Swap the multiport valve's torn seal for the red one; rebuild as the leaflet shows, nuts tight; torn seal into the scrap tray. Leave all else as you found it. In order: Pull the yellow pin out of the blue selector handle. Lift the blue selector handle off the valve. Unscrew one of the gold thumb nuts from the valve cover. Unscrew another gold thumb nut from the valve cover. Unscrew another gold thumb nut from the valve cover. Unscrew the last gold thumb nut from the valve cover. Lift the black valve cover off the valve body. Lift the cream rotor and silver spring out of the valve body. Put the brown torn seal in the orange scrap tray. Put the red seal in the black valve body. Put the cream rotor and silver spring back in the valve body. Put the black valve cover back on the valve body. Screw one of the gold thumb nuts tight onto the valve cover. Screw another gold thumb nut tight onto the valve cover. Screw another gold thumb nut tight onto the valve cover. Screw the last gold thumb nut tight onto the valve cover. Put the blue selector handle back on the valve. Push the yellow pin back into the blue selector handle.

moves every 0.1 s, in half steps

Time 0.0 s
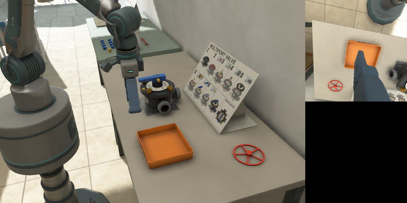C532 R477619432500600500483500599090e400515471

R498498502
E499509
E496533
E493567
E489600
E487622
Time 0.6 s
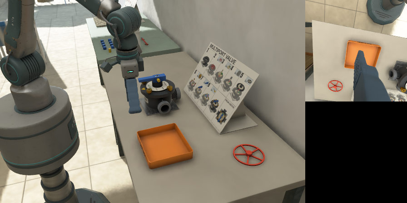C532 R477620432500600500483500599090e400515471

E486629
E486620
E489596
E493561
hold
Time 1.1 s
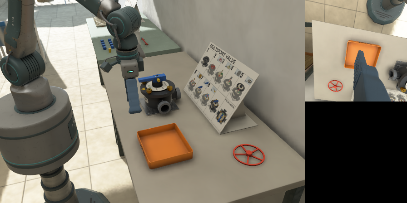C532 R477619432500600500483500599090e400515471

hold
hold
hold
hold
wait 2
B505494500
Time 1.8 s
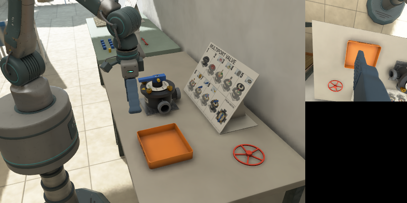C532 R477619432500600500483500599090e400515471

B513483500
B523470500
B530461499
B533456499
B533457500
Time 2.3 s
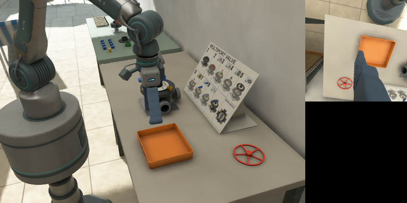C532 R494620416500600500483500599090e415515457

B529462500
B522472499
B512484499
hold
hold
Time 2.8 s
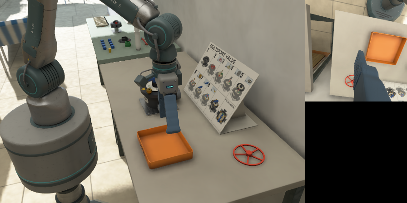C532 R503619408500600500483500599090e426515447

hold
hold
hold
hold
hold
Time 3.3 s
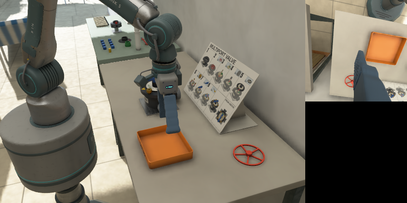C532 R503620407500600500483500599090e426515447

R496502526502492500460
R497508552502482500460
R497514579504470501460
R496518598506462501460
R496520607506460502468
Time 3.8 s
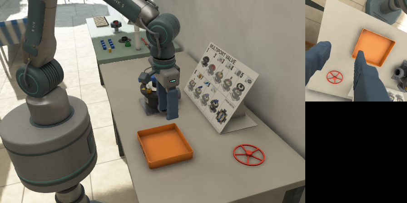C532 R503624425498600503460496592047e426514451

R496520609506460502500
R496520610507458503500
R496520612507458504500
R495520611507458504500
R494522611506460505500
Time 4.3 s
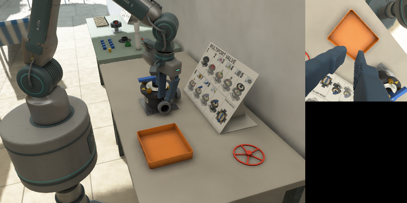C532 R502630455493600506429490570021e427514460

R496522611506460505500
R497520610506458506500
R496520609505458506500
R495520608505458504500
R496520609505458504500
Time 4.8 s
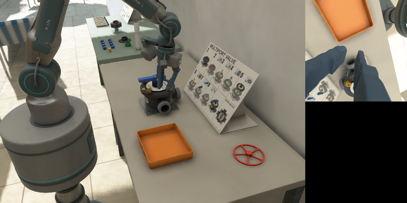C532 R501636484485599505408485537021e433516470

R495522609504460507500
R497522608503460507500
R497522608504458505500
R495520607504458505500
R495520607501460506500
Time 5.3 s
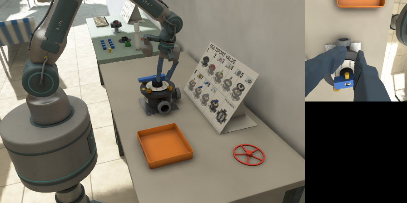C532 R500642513478598499402478500021e442522484

R497520603501462506500
R497520594502464506500
R497514572502470506500
R497510548502480504500
R497504524502490500500
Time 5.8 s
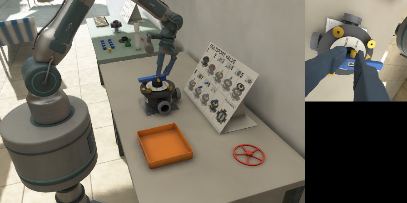C532 R500647533475596492407474474021e448531498

hold
hold
hold
hold
hold
R499496496
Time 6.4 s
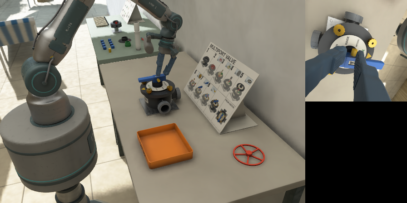C532 R500647533475597493407474473021e448531498

R499494496
hold
hold
hold
R490508488
R481520481
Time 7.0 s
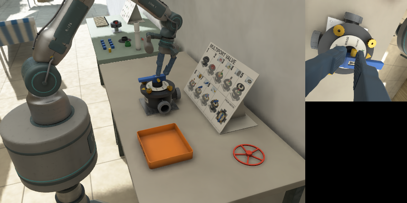C532 R499647533475597493407474473021e447530498

R481528483
R487530490
R495530495
R499524496
R500516498
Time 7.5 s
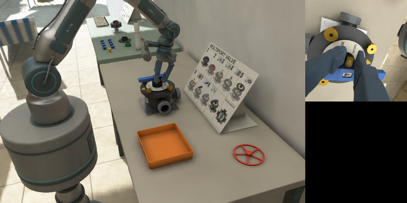C532 R497655530475597493407474473021e449532498

R500506498
hold
R498498498500500500496
hold
hold
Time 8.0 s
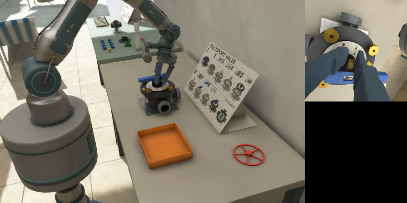C532 R497656530475597493407474473017e450533499

hold
R498496498500500500483
hold
hold
R498498498
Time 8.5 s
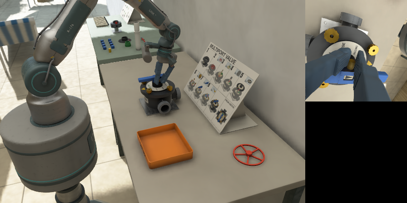C532 R497656530475597493407474474012e450533499

hold
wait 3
R500498488
R504498478
R504496472
R506496473
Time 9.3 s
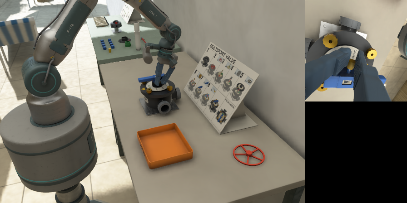C532 R498656527475597493407474473012e450532497

R506496473
R506498475
R504498474
R504496474
R504490476
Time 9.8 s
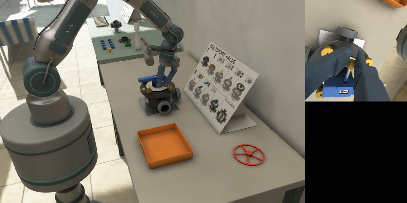C532 R500656520475597493407474474012e451532494

R503484478
R497468481
R488456484
R464478472502500502500
R443516454
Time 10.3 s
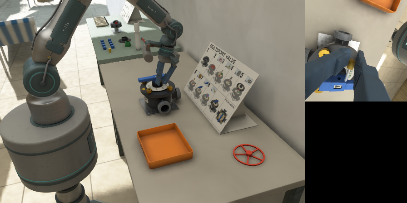C532 R497650515475597493407474473012e447527490

R432542443503500505500
R430552440
R437568448502500502500
R446580455502500502500
R455588465501500504500
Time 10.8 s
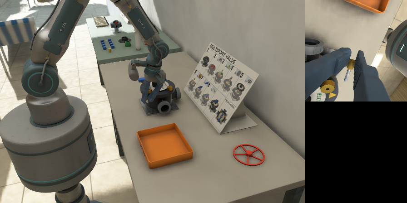C532 R482664502472596495408472473012e448527486

R462590470502500502500
R469582475
R476568481
R486552488
R493540495502500500500
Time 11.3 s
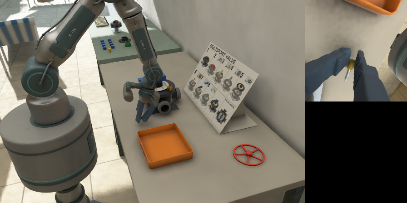C532 R474687495471596496408471473012e460537487

R498524500
R500514500500500500510
R498504500500500500506
hold
hold
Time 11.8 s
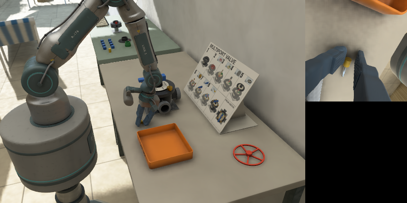C532 R473691495470595497408471473018e463540488

hold
hold
hold
hold
hold
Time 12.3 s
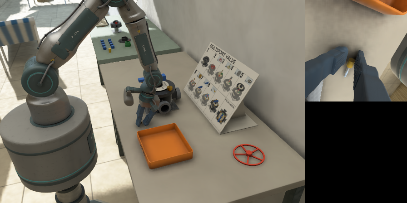C532 R474692495470595497408471472018e463540488

R498498500
hold
hold
hold
R496484499
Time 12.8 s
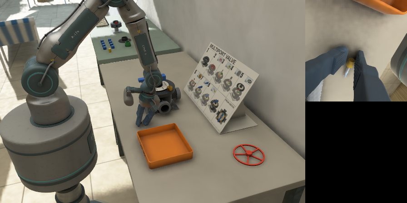C532 R473691495470595497409470472018e463540488

R496468499500502498526
R499450506500508498500
R506438517501516496500
R514424534499530494500
R520416548499542492500
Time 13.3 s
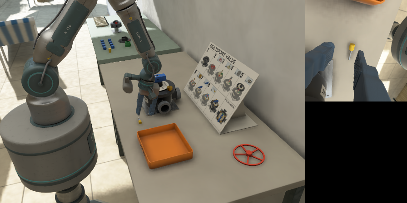C532 R475676501474597501404474489044e453530486

R523412557498550492500
R525412557500552492500
R527414561499554490500
R529418563495558489500
R532428571494566489500
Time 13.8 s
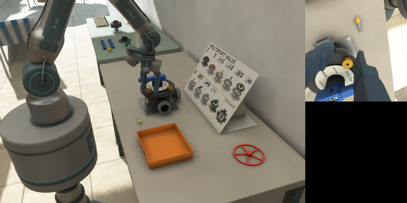C532 R482655515485599508407483533044e436519485

R535440578493574490500
R540456586489582490500
R542470589487584490500
R536484581488578492500
R528494567492566494500
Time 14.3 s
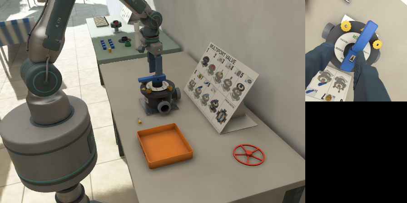C532 R493645540499600502457498590044e433520494

R518512542495544497500
R510532519496524498500
R503544505
R500544500
R497534495502500499500
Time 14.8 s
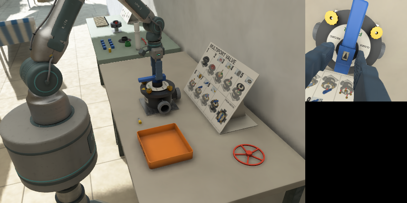C532 R496655544500600499472501596044e439526502

R498522493
R498514491
R500510494500500500460
R499504496500500500460
R499502496500500500460
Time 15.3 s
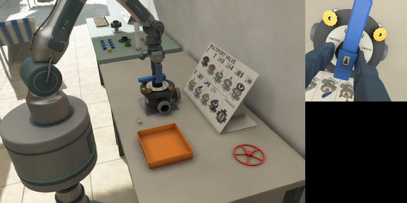C532 R496657544500600500472500596036e440528502

hold
R499502498500500500470
hold
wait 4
R498492499
R496478499
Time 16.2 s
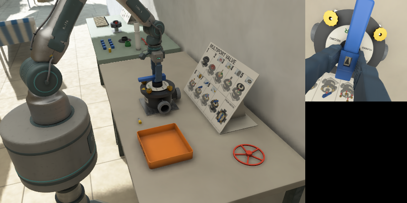C532 R496657543500600500472500596029e440528502

R496458499
R490446499500496500500
R473452500500476500500
R451470502500454500500
R430492499500432500500
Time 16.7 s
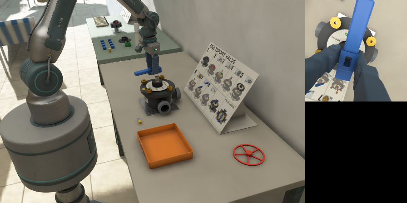C532 R489647544501600500450500587029e433522499

R413510499501414503500
R406526499501406503500
R405538499501408501500
R408548499501410502500
R412554498499414503500
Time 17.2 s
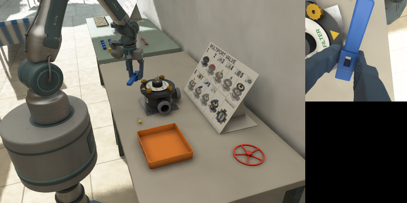C532 R464657544500600500402500520029e424519500

R420558498501422502500
R431558498500434502500
R452552497500452502500
R470548498500470502500
R484544499502486502500
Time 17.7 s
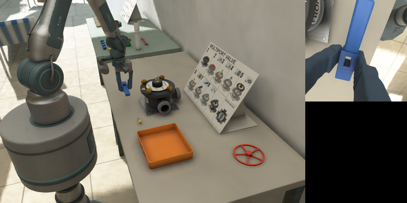C532 R451673544499600499404498473029e425523509

R492544498
R499544498
R499544498
R499544498
R499542498
